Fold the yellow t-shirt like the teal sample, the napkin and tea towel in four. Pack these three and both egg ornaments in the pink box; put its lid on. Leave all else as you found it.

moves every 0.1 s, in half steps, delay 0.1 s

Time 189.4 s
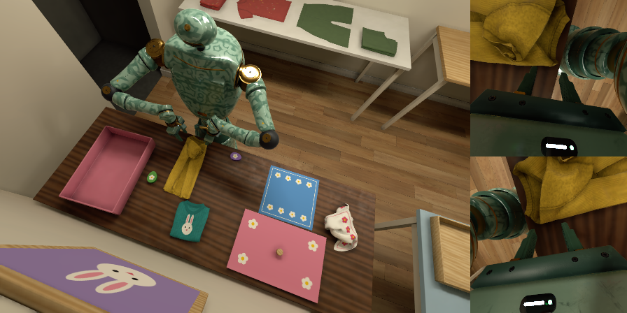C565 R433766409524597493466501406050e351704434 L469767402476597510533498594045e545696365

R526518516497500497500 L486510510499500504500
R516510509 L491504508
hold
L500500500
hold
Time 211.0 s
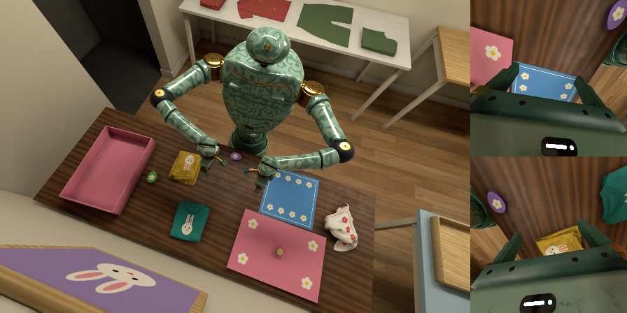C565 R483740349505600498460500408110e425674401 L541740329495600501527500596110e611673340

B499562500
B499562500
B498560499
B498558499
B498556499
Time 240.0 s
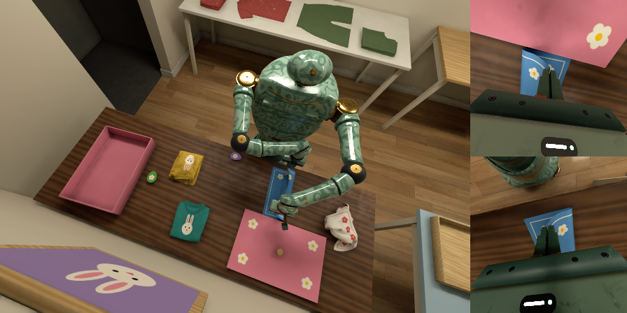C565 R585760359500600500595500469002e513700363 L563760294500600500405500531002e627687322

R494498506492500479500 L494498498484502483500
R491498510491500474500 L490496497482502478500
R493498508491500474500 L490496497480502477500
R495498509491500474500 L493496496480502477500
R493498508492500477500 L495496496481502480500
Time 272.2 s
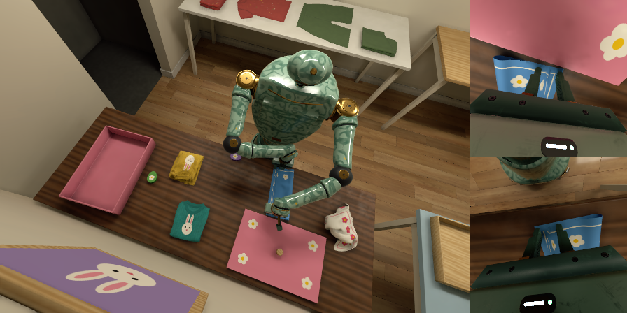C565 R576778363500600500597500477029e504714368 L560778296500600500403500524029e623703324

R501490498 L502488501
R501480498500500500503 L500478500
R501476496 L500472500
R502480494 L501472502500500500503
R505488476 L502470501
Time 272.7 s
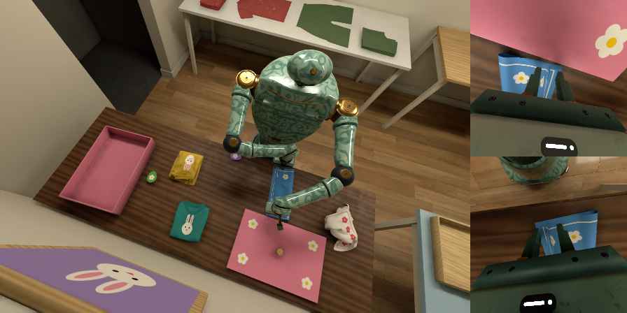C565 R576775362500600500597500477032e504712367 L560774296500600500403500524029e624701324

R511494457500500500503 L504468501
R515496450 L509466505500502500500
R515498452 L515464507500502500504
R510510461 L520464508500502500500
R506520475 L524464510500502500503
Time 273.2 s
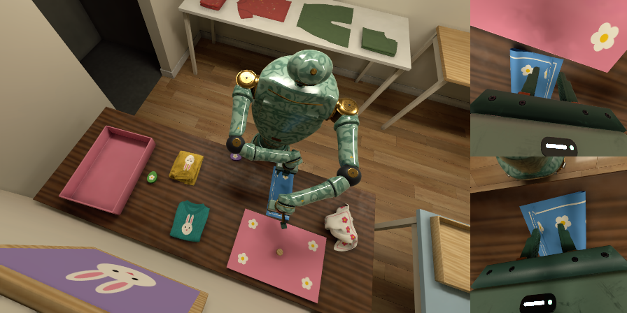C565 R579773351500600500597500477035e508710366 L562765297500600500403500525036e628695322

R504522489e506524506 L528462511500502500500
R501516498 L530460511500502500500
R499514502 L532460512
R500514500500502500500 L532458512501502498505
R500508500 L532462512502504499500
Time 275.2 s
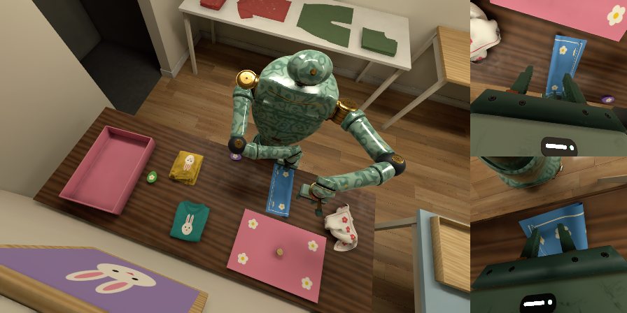C565 R582776361500600500594500467035e510713367 L589730304500600500406500533059e658674326

R502480501
hold
hold
hold
R492496472500498500500
R483494445500494500500
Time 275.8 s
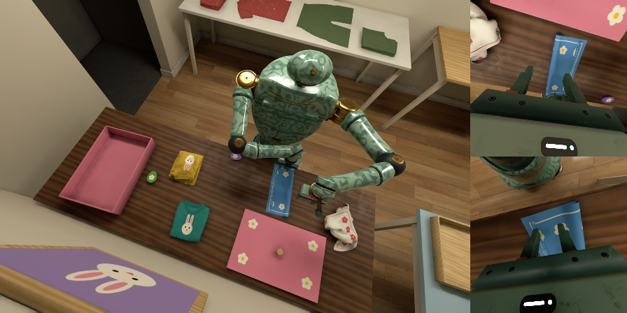C565 R582772361500600500594500467035e510710366 L589730304500600500406501533059e658674326

R481494433500492500500
R482498436500492500500
R482502436
R484508437500496500500
R486514443
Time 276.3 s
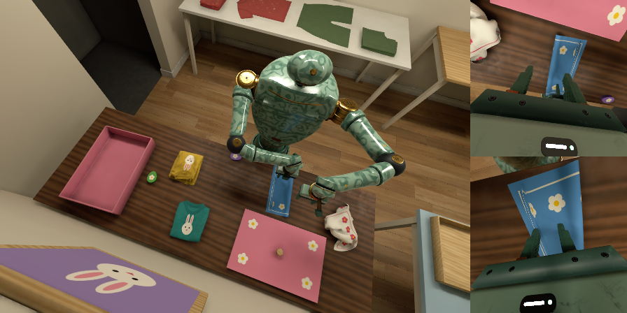C565 R578772345500600501596500473035e509710366 L589730304500600500406501533059e658674326

R491518455498498501500
R494518473
R497518489
R501518498
R500518500
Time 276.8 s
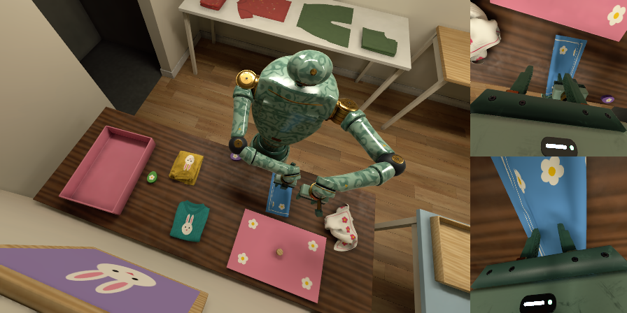C565 R575776334500600500597501474035e511713366 L589730304500600500406501533059e658674326

R499512502
hold
hold
hold
hold
R503498511
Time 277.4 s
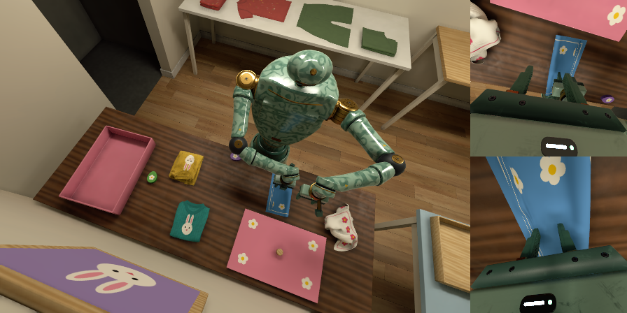C565 R575779334500600500597500474035e511714367 L589730304500600500406501533059e658674326

R505498525
R507500531e494508506
R507500531
R505500531
R505500531
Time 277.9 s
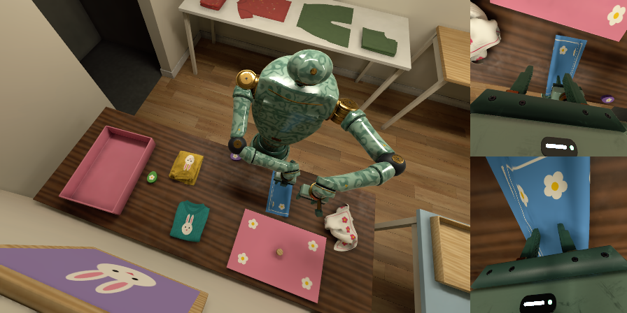C565 R576779340500600500597500474035e510715368 L589730304500600500406501533059e658674326

R505500531
R508498530
R508498530
R506498529
R503500518
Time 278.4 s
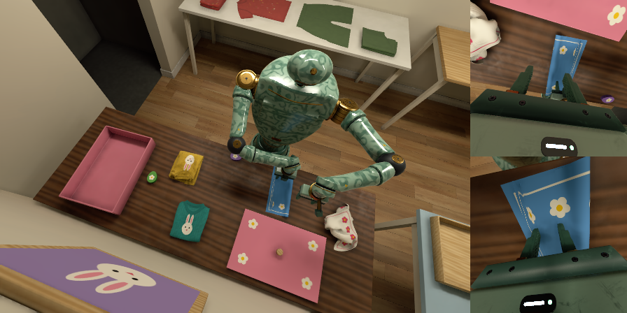C565 R578779348500600500597500474035e509715368 L589730304500600500406501533059e658674326

R502500507
hold
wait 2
R500500500
R500502500
R499502502
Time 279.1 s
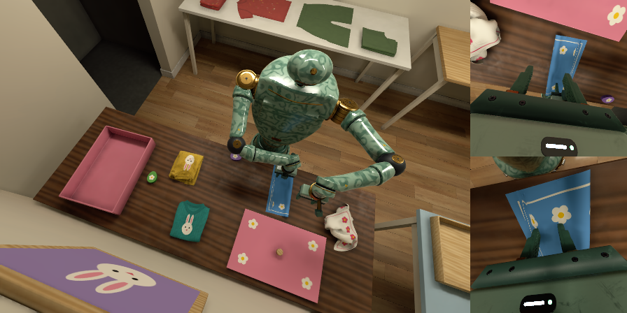C565 R579779350500600500597500474035e509716368 L589730304500600500406501533059e658674326

R501502509
R504502516
R505502518
R505502518
R505502518
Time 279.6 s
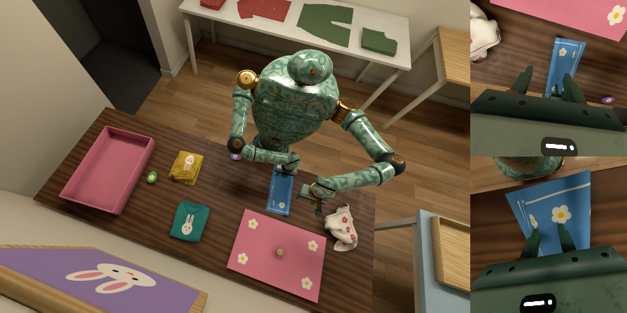C565 R579779352500600500597500474035e509716368 L589730304500600500406501533059e658674326

R502502520
R502502520
R504500520
R505500518
R505502516
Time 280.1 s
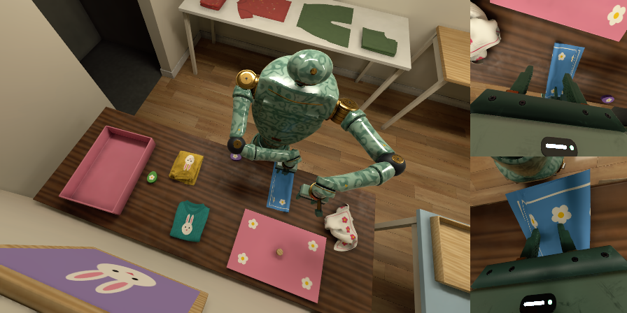C565 R580779356500600500597500474035e509716368 L589730304500600500406501533059e658674326

R503502511
hold
hold
hold
R499486502500500500503
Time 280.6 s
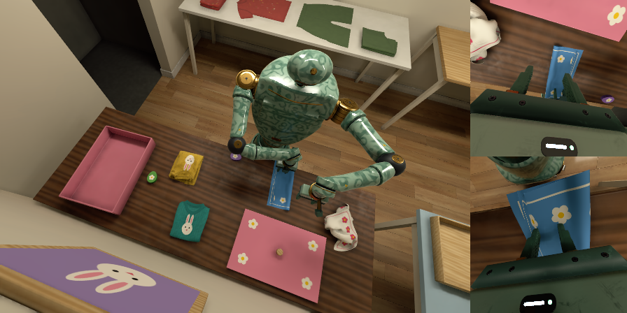C565 R581779359500600500597500474035e510716368 L589730304500600500406501533059e658674326

R499470502500500500506
R500462500
R499460502
R499460502
R499464502
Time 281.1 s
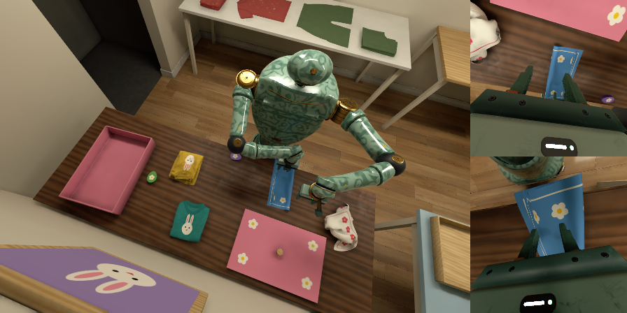C565 R581771359500600500597500474041e509711366 L589730304500600500406501533059e658674326

R500478500
R502492501500500500503
hold
hold
hold
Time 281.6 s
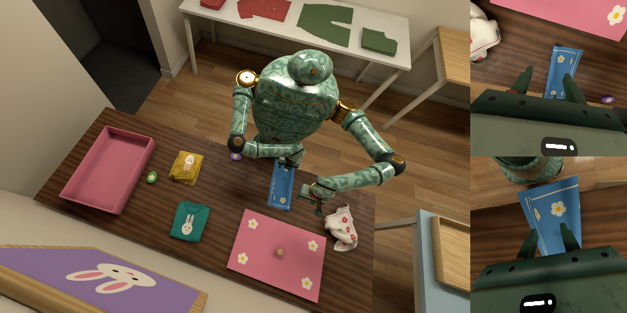C565 R581767359500600500597500474044e509707365 L589730304500600500406501533059e658674326

hold
R498500499
hold
R496498501 B499501500
R496498501 B499502500
R496498501 B498503500
R494500500 B498503500
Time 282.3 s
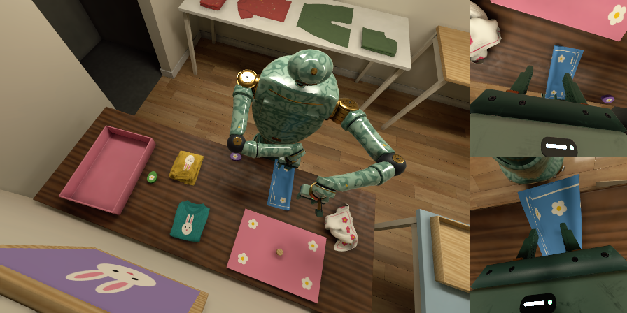C565 R581767359500600500597500474044e509707365 L590730304500600500406501533059e659674326

R492500500 B498504500
R490500499 B498504500
R489500496 B497505500
R488498498 B497505500
R488498498 B496506500
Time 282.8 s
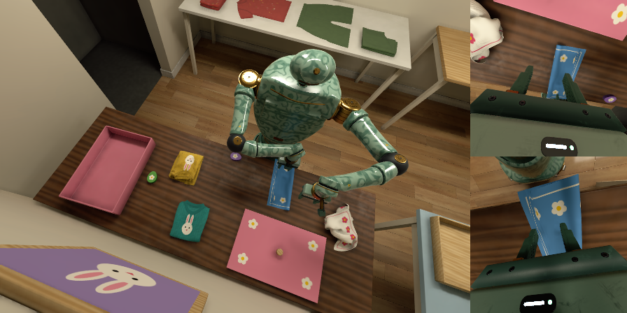C565 R581768359500600500597500474044e509707366 L593730304501600500406501533059e661674327

R486500498 B496506501
R484500497 B496507501
R482500497 B495508500
R480500496 B495509500
R480498498 B495509500
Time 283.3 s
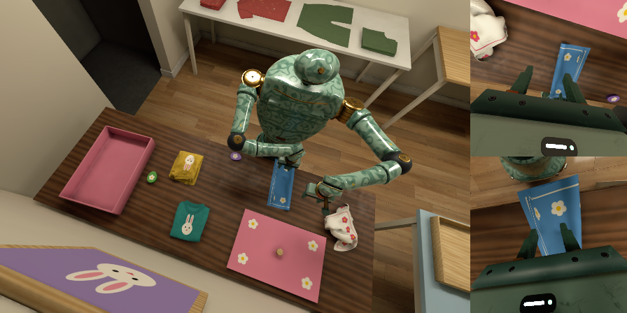C565 R581768359500600500597500474044e509707368 L597730305500600500406501533059e665674328

R478498495e479506506 B494509500
R478500495 B494509500
R476500497 B494510500
R476498495 B494511501
R475500494 B493511501
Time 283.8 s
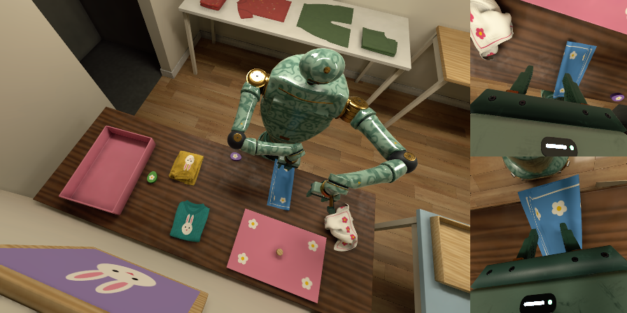C565 R581767359500600500597500474044e509708371 L603730307500600500406501533059e671674329

R475500494 B493511500
R472498496 B493512500
R472498496 B492513500
R471500493502500501500 B492513500
R471500493 B492513500
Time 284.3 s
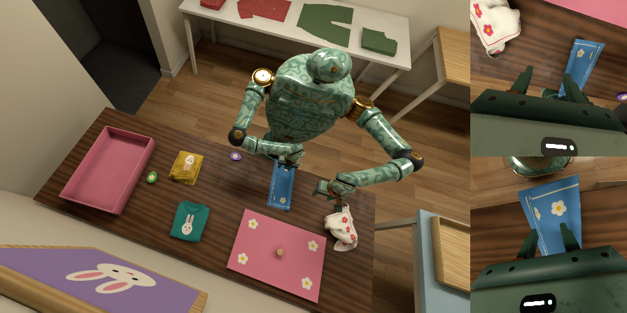C565 R581767359500600500597500474044e510707375 L610730308500600500405501533059e678674331

R468500494 B492513501
R468500494 B492513501
R468498494 B492514500
R469498493 B491514500
R467500492 B491514500
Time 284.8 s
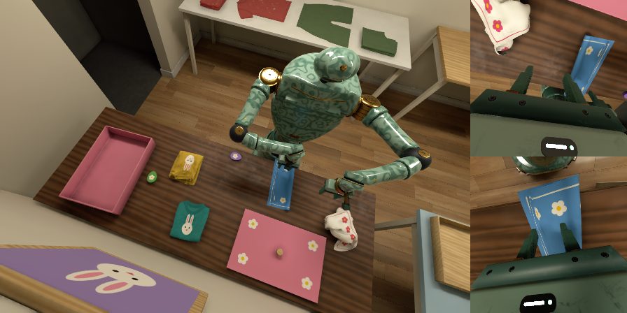C565 R581767359500600500597500475044e512707380 L619730310500600500405501532059e687674332

R466500494 B491515501
R466500494 B491515501
R467500492 B491515500
R465498491 B491515500
R464498493 B491515500
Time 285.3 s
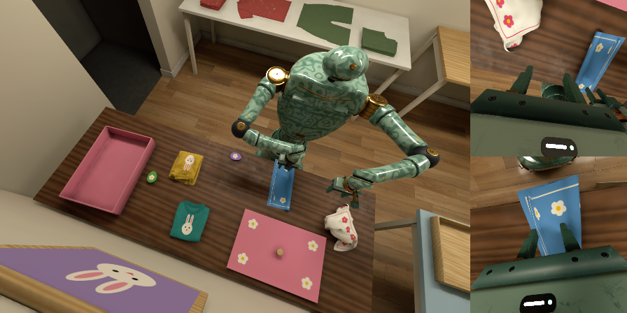C565 R581768359500600500597500475044e514707386 L628730312500600500405500532059e696674335

R464500493 B491515501
R466500494 B491515501
R467498492 B491515500
R465498491 B490516500
R464500493 B490516500
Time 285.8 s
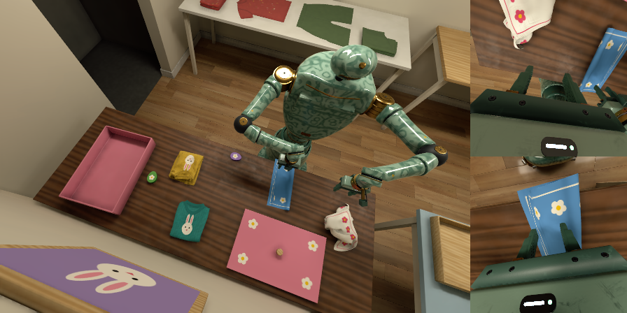C565 R581767358500600500597500475044e517706392 L637730314500600500405501532059e705674337

R466500494 B491515501
R466500494 B491515501
R462500493 B491515500
R466498494 B491515500
R467498492 B491515500
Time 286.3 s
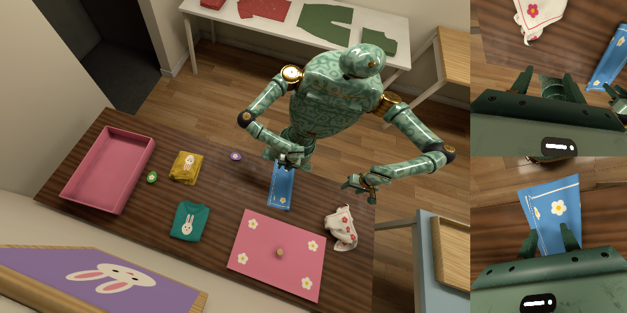C565 R581767358500600500597500475044e521706399 L647730316500600500405500532059e715674339

R467500492 B491515501
R466500494 B491514501
R466500494 B491514500
R466500494 B491514500
R469498493 B492514500
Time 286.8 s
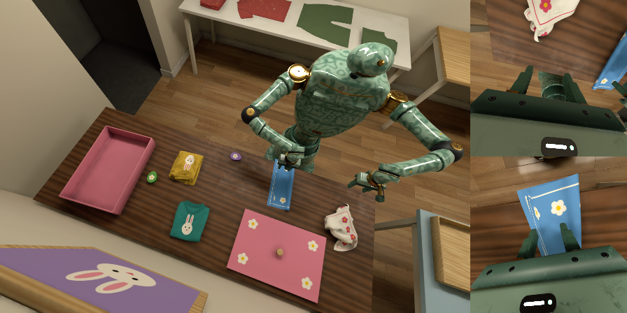C565 R581768358500600500597500475044e526705405 L656730318501600500405501532059e724674341

R471498493 B492514501
R471500493 B492513500
R470500495 B492513500
R470498495 B492513500
R473498494 B493512501
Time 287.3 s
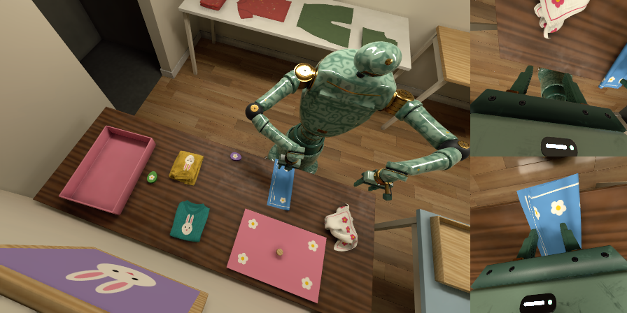C565 R581768358500600500597500475044e532705411 L664730320501600500405501532059e732674343

R475498494 B493511501
R473500494 B493511500
R475500494 B493511500
R478498495 B494511500
R478498495 B494510500
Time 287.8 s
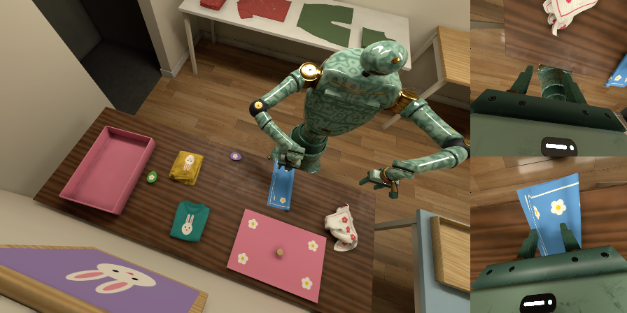C565 R581767358500600500597500476044e537705415 L672730322501600500405501532059e739674345

R478500495 B494509500
R480500498 B494509501
R480498498 B495509500
R483498495 B495508500
R483500495 B496507500
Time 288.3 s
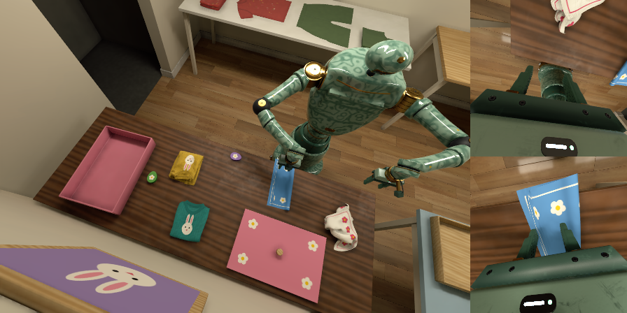C565 R581767358500600500597500475044e542705418 L677730323500600500405500532059e745674346

R484500497 B496507500
R486500498 B496507500
R488500498 B496506501
R490498499 B497505501
R490498499 B497504500
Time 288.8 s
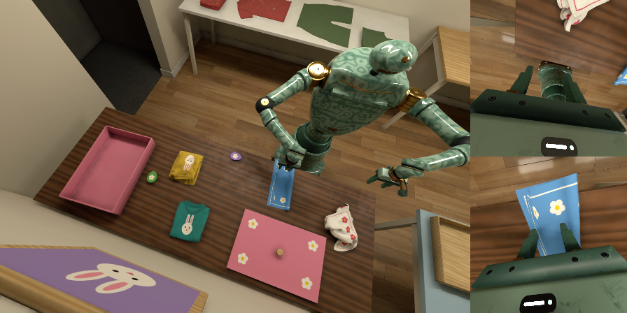C565 R582767358500600500597500476044e545704420 L682730324500600500405500531059e750674347

R490500499 B498504500
R492500500 B498503500
R494498498 B498503500
R494498498
B499502500
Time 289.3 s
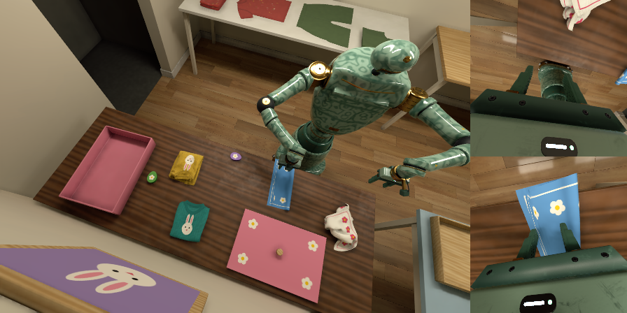C565 R582767358500600500597500476044e547704421 L684730324501600500405501531059e752674348

hold
R499500502
hold
hold
hold
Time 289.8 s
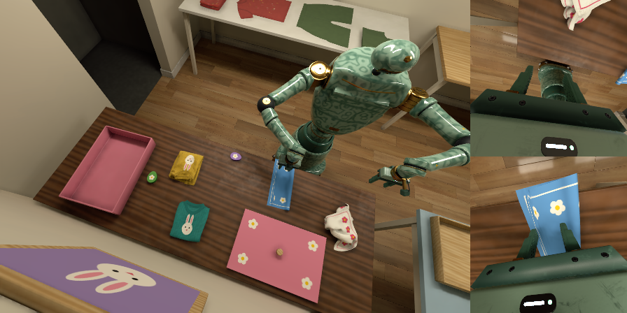C565 R582768358500600500597500476044e548704421 L684730324501600500405501531059e752674348

R501498502500502500500
R501494504494512500500
R502490507490522499500
R503488509488528498500
R503488509487530500500
R503488509487530500500
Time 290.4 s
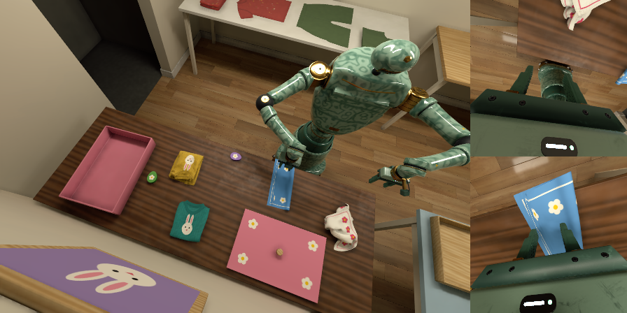C565 R582766359500600494593498463044e546704424 L684730325500600500405501531059e752674348

R503490509487528500503
R503492511488528498500
R503492511488528498500
R503492511487530500500
R505494512487530500500
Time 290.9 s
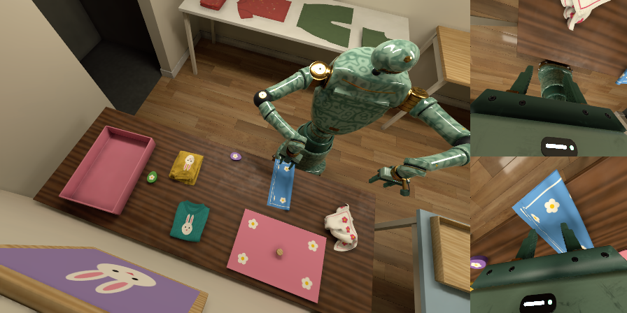C565 R583764362497599483579492440047e543703430 L684730324500600500405501531059e752674348

R504496514488528498500
R502496513488528498500
R502496515488528498500
R504498514486528498500
R506498514485526495500
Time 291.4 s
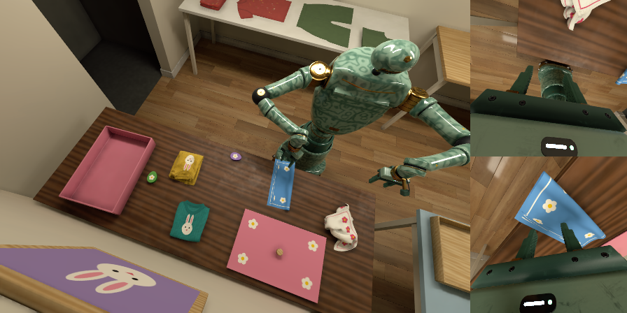C565 R583763365492596473560483422047e541703435 L684730324500600500405501531059e752674348

R506500514483524493500
R505500516481522492500
R504500516480522492500
R505502516480524492500
R505502516482524490500
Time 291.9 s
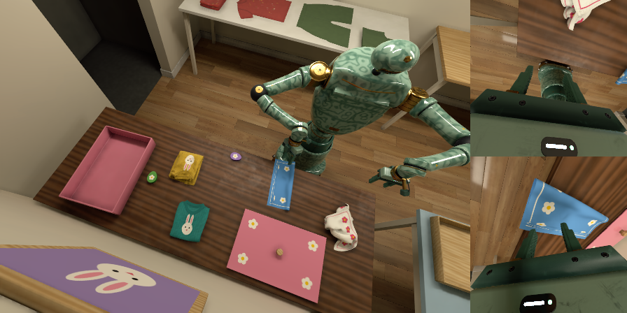C565 R585763369490591460540467415047e539704442 L684730324500600500405501531059e752674348

R505504516482522490500
R505504516480522492500
R505506518481524492500
R504506520481524492500
R504508520481524492500
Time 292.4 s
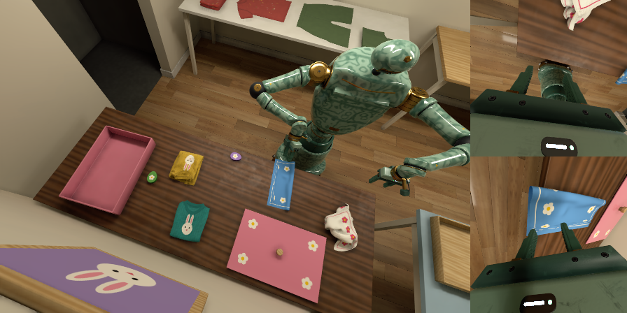C565 R586764373487584447517449416047e539707449 L684730325500600500405501531059e752674348

R506508521480522492500
R506510521480522492500
R506510523482524490500
R504512522482524490500
R504512520483522493500
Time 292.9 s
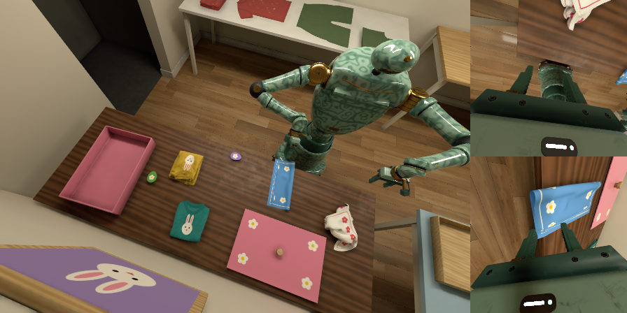C565 R587766378480574436495434425047e540712454 L684730325500600500405501531059e752674348

R504508514489514496500
hold
hold
hold
R503510497500500500503
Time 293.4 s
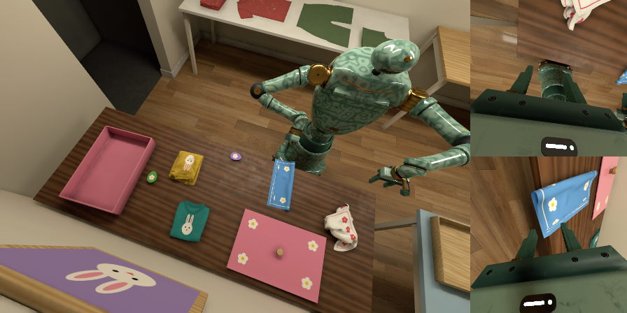C565 R588768381476570432485428432047e541716456 L684730324500600500405501531059e752674348

R505522491500500500506
R505528489
R506526487e505510485
R504522487
R502518486
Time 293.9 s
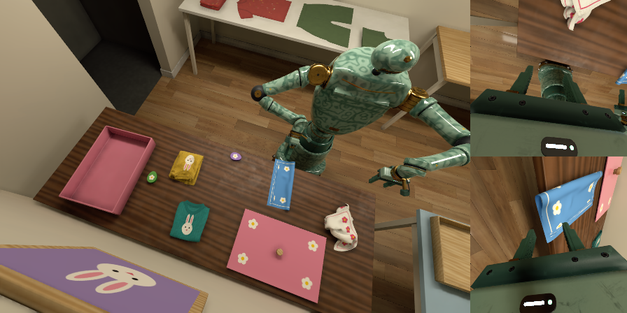C565 R589773379476570433485429432053e543719454 L684730324501600500405501531059e752674348

R500516487
R498514487
R496512484
R496510484
R496508484
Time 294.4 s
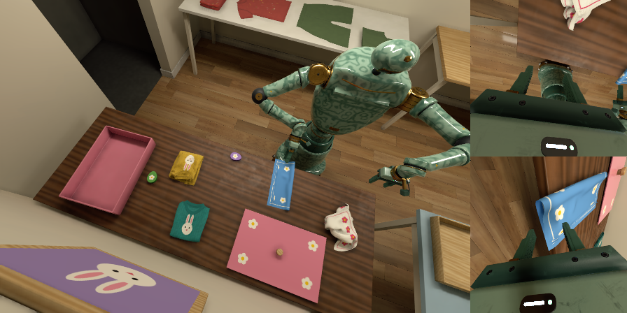C565 R589778375476570432485429432053e544721451 L684730325501600500405501531059e752674348

R496504484
R497502489
hold
hold
hold
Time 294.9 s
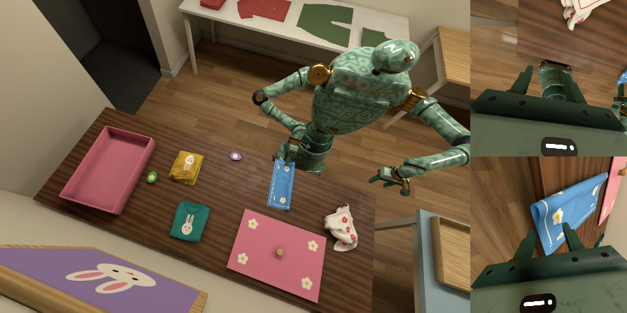C565 R588779371476570432485429432053e544722449 L684730324501600500405501531059e752674348

R499500502500500500490
hold
hold
hold
R502498501500500500489
hold
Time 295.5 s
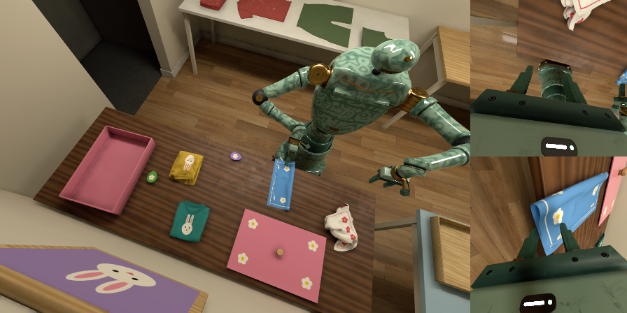C565 R588779371476570432485429432033e544721449 L684730324501600500405501531059e752674348

hold
hold
R499500502500500500489
hold
hold
hold
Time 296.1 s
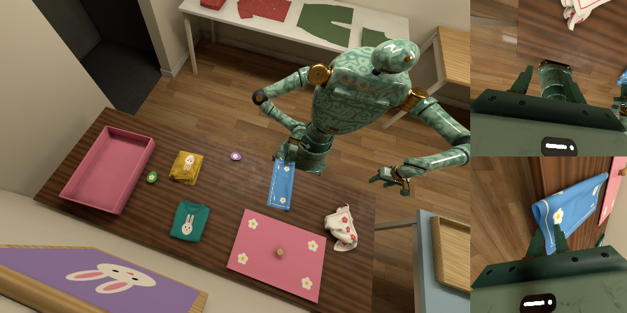C565 R588779371476570433485429432021e544721449 L684730324501600500405501531059e752674348

R500498500500500500489
hold
hold
hold
R500500500500500500489
hold
